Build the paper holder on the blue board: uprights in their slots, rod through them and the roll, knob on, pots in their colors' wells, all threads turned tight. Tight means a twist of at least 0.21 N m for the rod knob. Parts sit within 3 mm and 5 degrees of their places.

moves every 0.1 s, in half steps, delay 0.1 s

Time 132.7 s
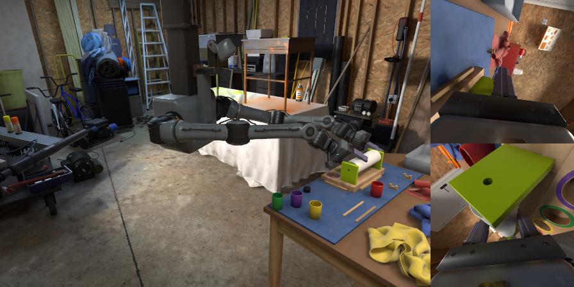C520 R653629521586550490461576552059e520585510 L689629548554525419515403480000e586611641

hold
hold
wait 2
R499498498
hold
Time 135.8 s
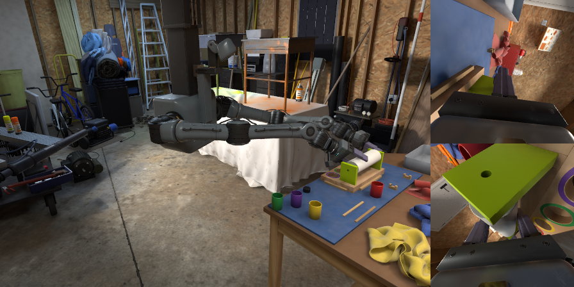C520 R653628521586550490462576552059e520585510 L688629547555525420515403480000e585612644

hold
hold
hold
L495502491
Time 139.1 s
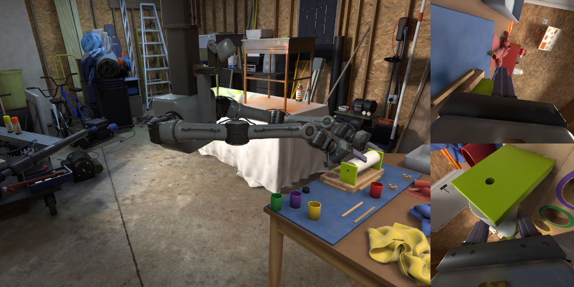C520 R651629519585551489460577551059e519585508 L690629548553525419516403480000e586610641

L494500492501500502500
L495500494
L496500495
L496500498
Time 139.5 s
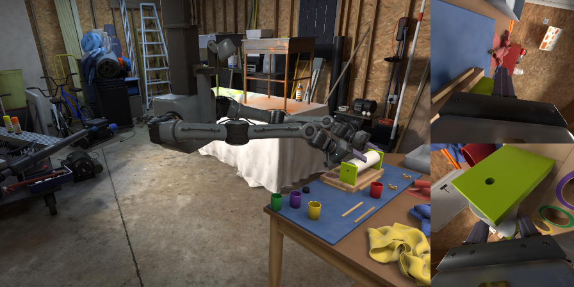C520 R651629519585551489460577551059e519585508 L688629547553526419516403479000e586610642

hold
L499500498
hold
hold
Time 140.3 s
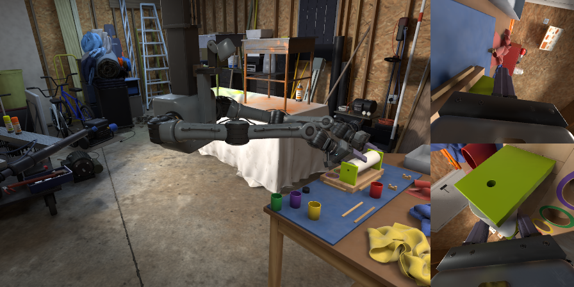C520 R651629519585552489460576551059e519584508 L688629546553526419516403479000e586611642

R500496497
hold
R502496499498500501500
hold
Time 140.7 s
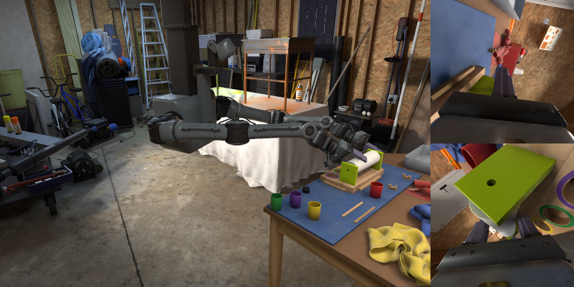C520 R651629519585552489460576550059e519584509 L687629546553526419516404479000e586611642

R501496502
hold
hold
R502498499500500497500 L496498495500502500500
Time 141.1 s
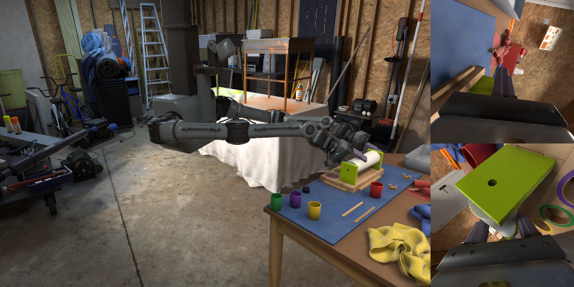C520 R651628519584552489459576550059e519584509 L687629546553526419516404479000e586611642

R502498499502500496500 L492498494
R500498500502500496500 L490498490
R500498500 L488500489
R501500502502500499500 L488500492
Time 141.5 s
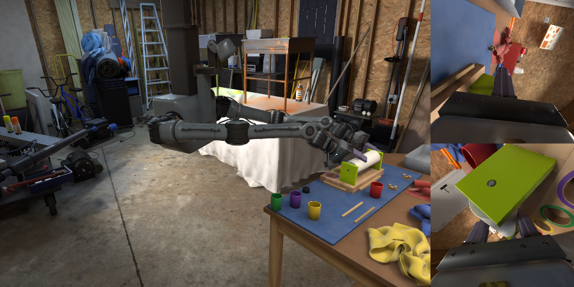C520 R651628519585551489461577551059e519585507 L685629545552526419516404479000e586612643

L489498493
L493498495
hold
hold
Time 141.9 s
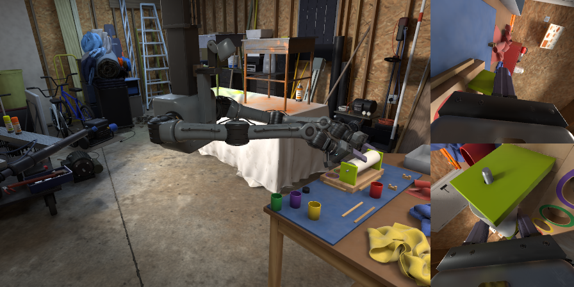C520 R651629520585551489461576551059e519585508 L683629544552526419516404479000e585612644

L502500499
hold
R502498499500500497500 L507500505
R502500499 L513498515
R500502500500500497500 L507490528
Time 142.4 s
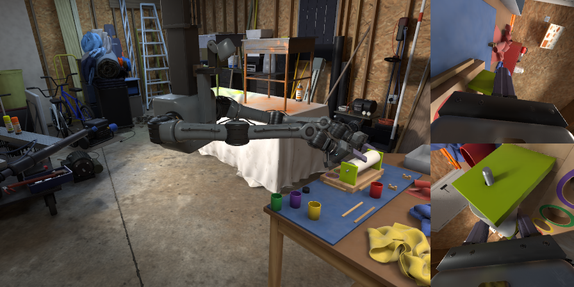C520 R651629519586550489461577551059e519585507 L684629544552526419516404479000e585612644

L490478542
R501498502502500499500 L479476543
L478480536
L486486521
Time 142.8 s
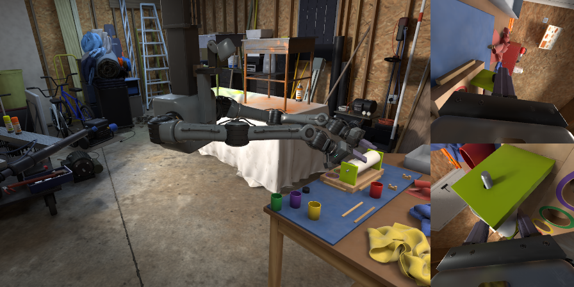C520 R651629520586550490462577552059e519585507 L682625553552526419516404479000e584612654

hold
L500498500
hold
hold
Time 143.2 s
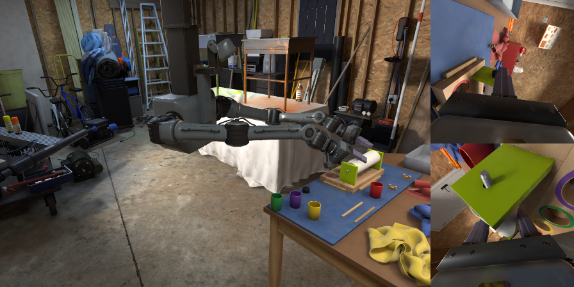C520 R651629519586550490462577552059e519585507 L680624555552526419516404479000e584612656

hold
L502500499
hold
R502500499
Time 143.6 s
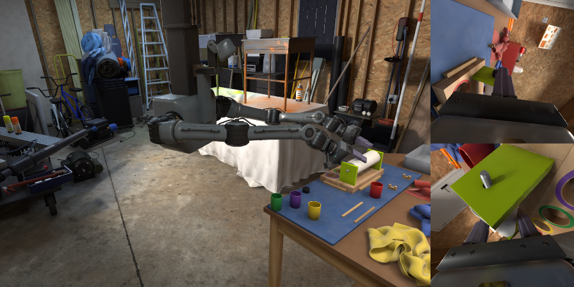C520 R651629520586550490462577552059e519585507 L680624555552526419516404479000e584612656

R500504500
hold
hold
R500498497
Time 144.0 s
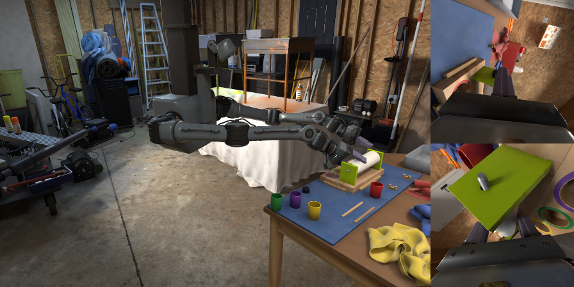C520 R651630520586550490462577552059e519586507 L680624555552526419516404479000e584612656

hold
R502500499500502500510
R501500502500502500506
R501500502500500500500
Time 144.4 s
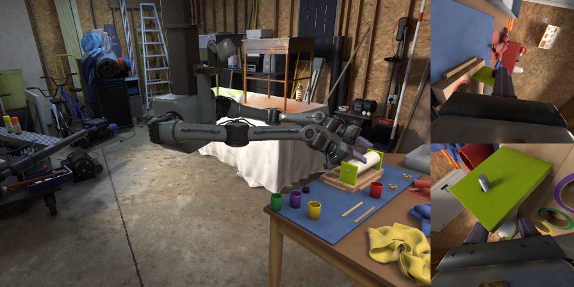C520 R651630519586550489462577552059e519586507 L680624555552526419516404479000e584612656

hold
hold
hold
hold
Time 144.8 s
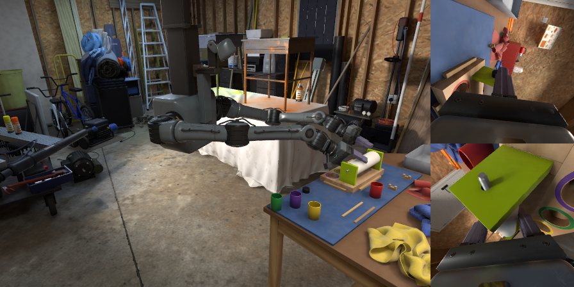C520 R651630519586550489462577552065e519586507 L681624555552526419516403479000e584612656

hold
hold
hold
R498502501
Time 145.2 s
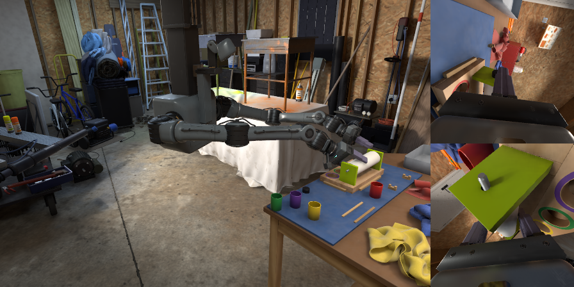C520 R651630519586550489462577552065e519586507 L680624555552526419516404479000e584612656

hold
R499500498
hold
hold
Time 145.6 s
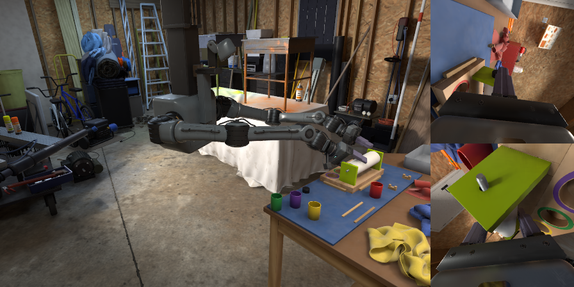C520 R651630519586550489462577552065e519586507 L680624555552526419516404479000e584612656

R478488502 L494482502
R455472505 L488462504
R443452500497498503500 L485448507
R441436497494496505500e467444447 L482444507
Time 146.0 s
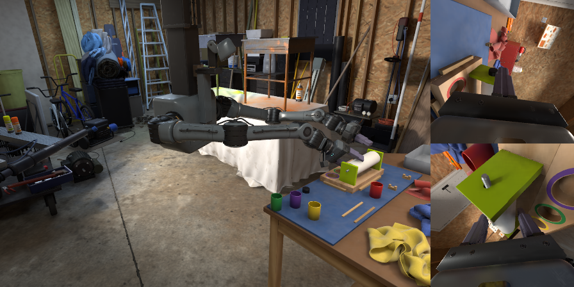C520 R644626520586550489462577552065e514581496 L679618555552526419516404479000e584610659

R452420485489496509500e475434469 L485450507
R464412472483494514500e477432488 L491464505
R466412461480490519500e479430496 L497482503
R462416454476488522500e477430501 L498494501
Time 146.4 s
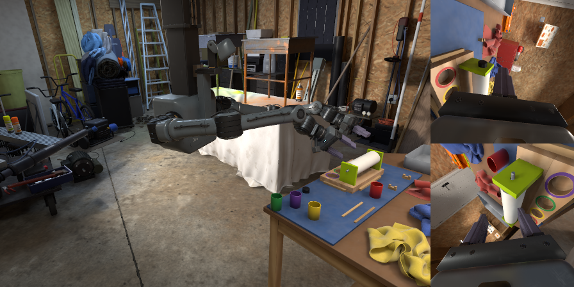C520 R634608516582555487454578542065e509566492 L676609557552526419516403479000e584607661

R458430452475488523500e478436505
R455442451475486523500
R455454451478486523500
R457462450478486523500
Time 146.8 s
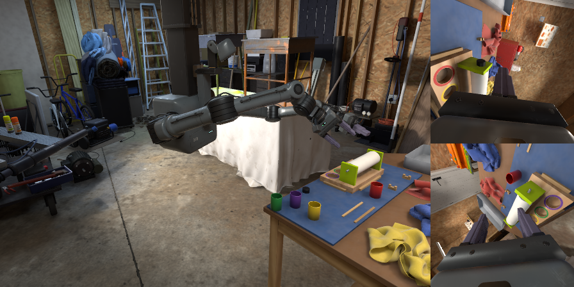C520 R625593505574566484438575521065e504554492 L676609557552526419516404479000e584607661

R458472452478484523500 L502500499
R458482452479482525500
R456490453479482525500
R455498451481482524500
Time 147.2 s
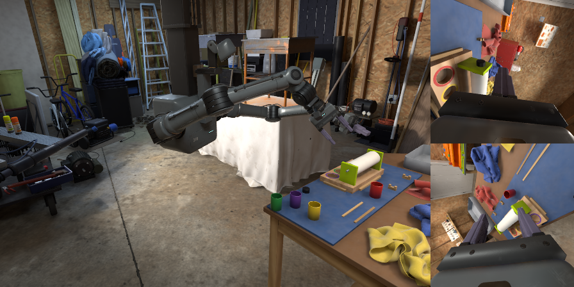C520 R615588494563575481423564500065e500547492 L676609557552526419516404479000e584607661

R455508451482482525500
R457514450482482525500
R456520453483480524500
R456530453485480525500e488490495
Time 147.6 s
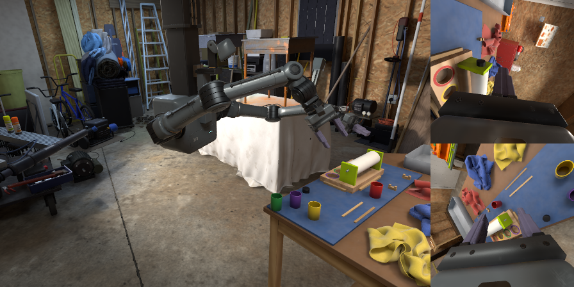C520 R606590483552583478415548480065e498545490 L676609557552526419516404479000e584607661

R456540453485480525500e487486497
R455548451485478525500e488492492
R455560451487478526500
R455566451490478526500
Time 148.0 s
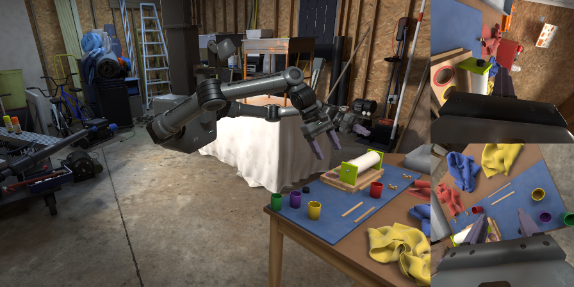C520 R596600472539589475412527461065e495544488 L676609557552526419516404479000e584607661

R458578455490478526500
R460586458491480523500
R465590464492482519500
R472588472494486515500
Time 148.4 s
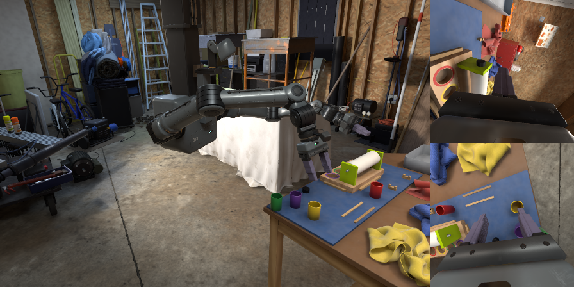C520 R587618462526593474417508445065e495550483 L676609557552526419516404479000e584607661

R481568480496490511500
R489546486498494507500
R495524494
hold
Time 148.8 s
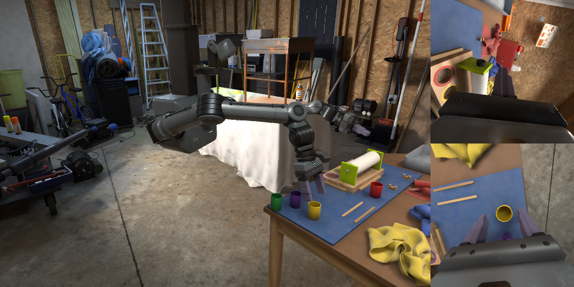C520 R583631458521594473420500439065e495555480 L676609557552526419516404479000e584607661

R500500500498500501500
hold
hold
hold
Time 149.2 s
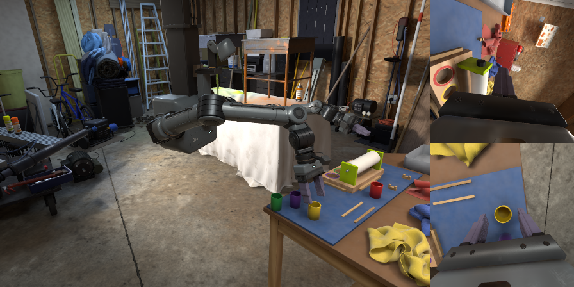C520 R583632458521594472420500439065e496555481 L676609557552526419516404479000e584607661

hold
R499498498
L498500501
hold
hold
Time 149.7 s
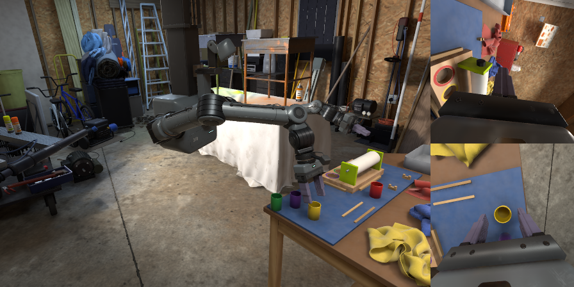C520 R583631458521594472420500439065e496555481 L676609557552526419516404479000e584607661

hold
R502500499500500500495
hold
hold
hold
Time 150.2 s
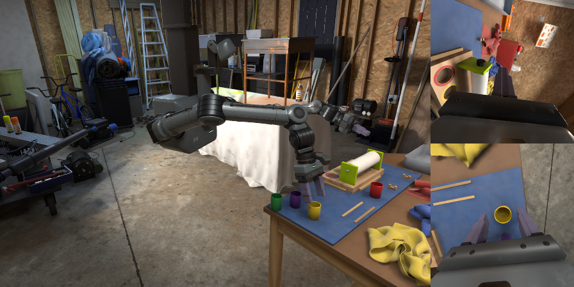C520 R583631458521594472420500439060e496555481 L676609557552526419516404479000e584607661

hold
hold
R498520501
R498542501503500500500
R499546498
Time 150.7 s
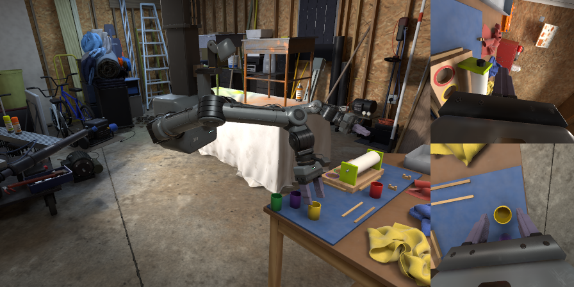C520 R583636458520594473420500439060e496557480 L676609557552526419516404479000e584607661

R502538496
R503522497
hold
R500500500
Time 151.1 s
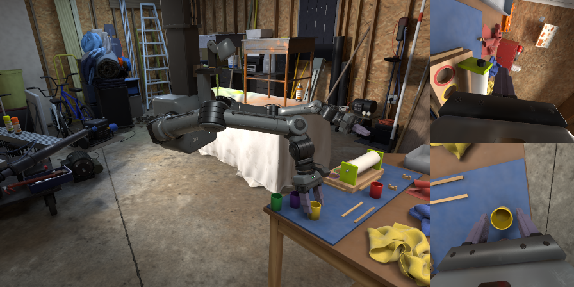C520 R583641457520594473420500439060e497560479 L676609557552526419516404479000e584607661

hold
R500500500500500500460
R500500500500500500460
R500500500500500500460
hold
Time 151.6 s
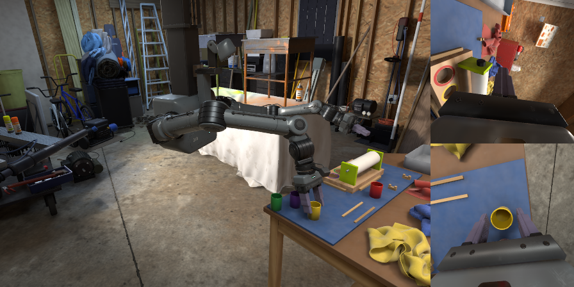C520 R583641457520594473420500439055e497560479 L676609557552526419516404479000e584607661

R500500500500500500460
R500500500500500500490
R500500500500500500490
R500500500500500500490
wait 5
R500474500
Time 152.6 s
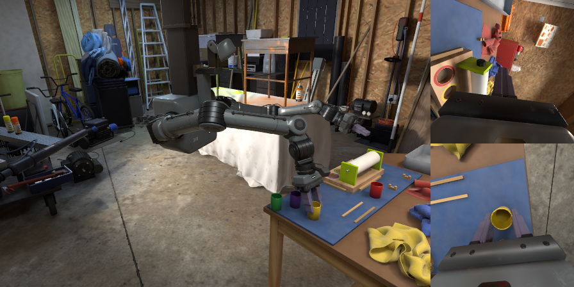C520 R583641457520594473420500439041e497560479 L676609557552526419516404479000e584607661

R499452496
R490458475
R479484455
R479514455
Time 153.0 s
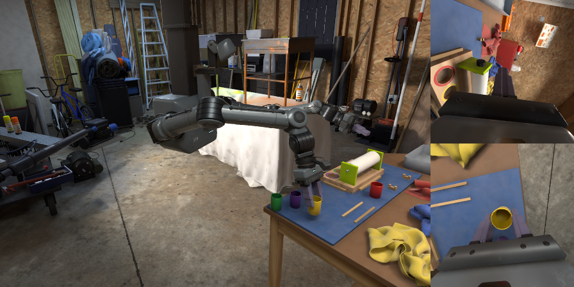C520 R581634452520594473420500439041e494557478 L676609557552526419516403479000e584607661

R483538467
R492540484
R497526497
R501512502
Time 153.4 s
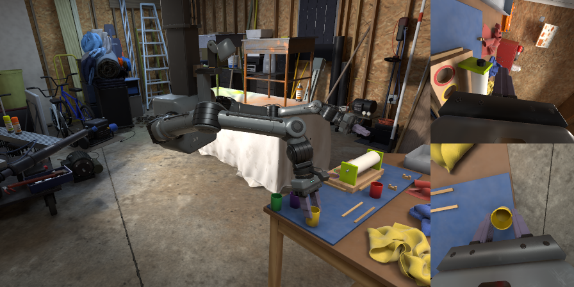C520 R579641448520594473420500439041e493560475 L676609557552526419516404479000e584607661

hold
hold
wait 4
R498502501
hold
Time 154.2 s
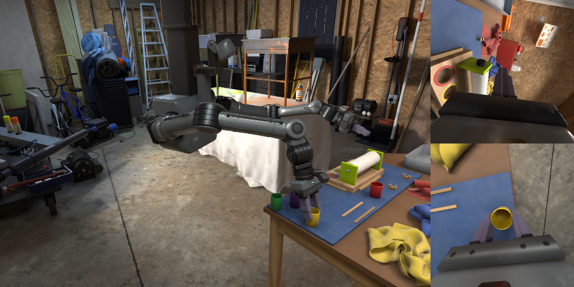C520 R579641448521594473420500440041e493560475 L676609557552526419516403479000e584607661

hold
R500502500500500500513
hold
hold
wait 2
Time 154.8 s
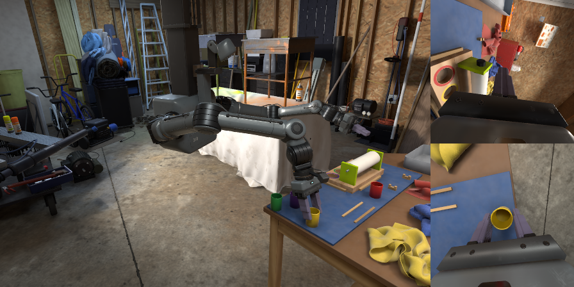C520 R579642448521594473420500439054e493561474 L676609557552526419516404479000e584607661

hold
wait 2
R498476504500500500506
R495452509
R492434522500494500500
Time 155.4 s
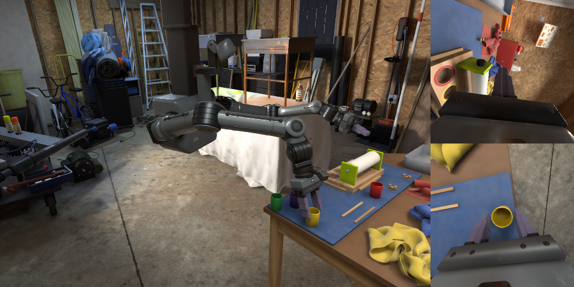C520 R578636449521594473420500439054e492558475 L676609557552526419516404479000e584607661

R488432539500486500500
R484450562500478500500
R477480583501470502500e467466494
R477508589501468502500
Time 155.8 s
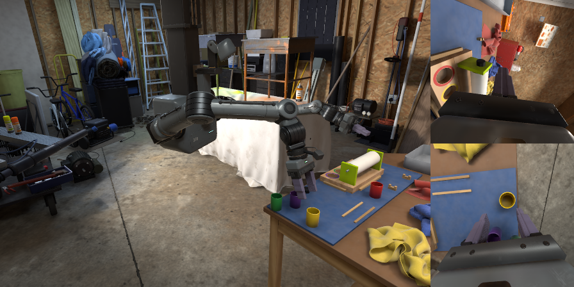C520 R575626462525594477431500427060e484549474 L676609557552526419516404479000e584607661

R481524580500470500500
R485526561500478500500
R492522540500486500500
R497514518500492500500
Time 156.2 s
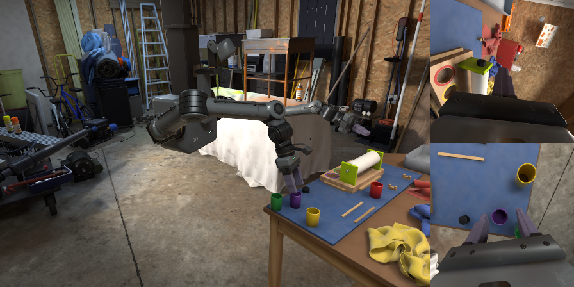C520 R571631476529594481445500416060e481549472 L676609557552526419516404479000e584607661

R499506506
hold
hold
hold
R503520500
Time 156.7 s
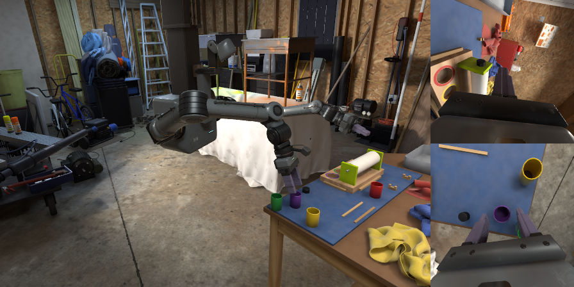C520 R571631476529594481446500416060e481549472 L676609557552526419516404479000e584607661

R504540502
R504546499
R504538499
R502522499
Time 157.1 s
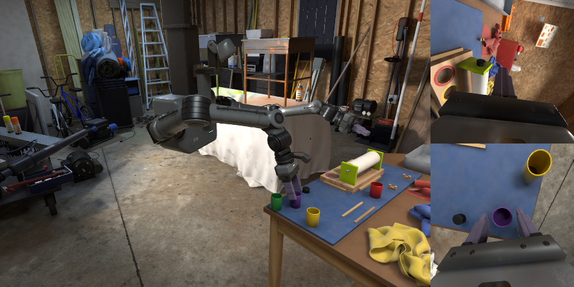C520 R572640476528594481446500416060e484554471 L676609557552526419516404479000e584607661

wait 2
R500500500500500500460
R500500500500500500460
R500500500500500500460
hold
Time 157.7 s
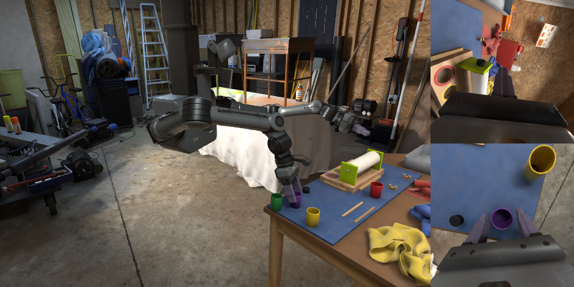C520 R572641476529594481446500416054e484554470 L676609557552526419516404479000e584607661

R500500500500500500460
R500500500500500500490
R500500500500500500490
R500500500500500500490
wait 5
R500478500
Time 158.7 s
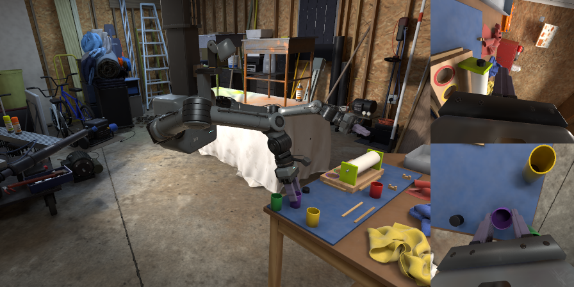C520 R572641476529594481446500416041e484554470 L676609557552526419516404479000e584607661

R502452499
R512432490
R524426478e505466525
R542440460
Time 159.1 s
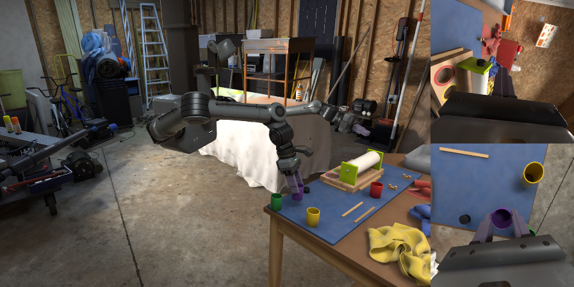C520 R575628474529594481446500416041e483549473 L676609557552526419516404479000e584607661

R558462445
R566494438
R567520440
R559548446
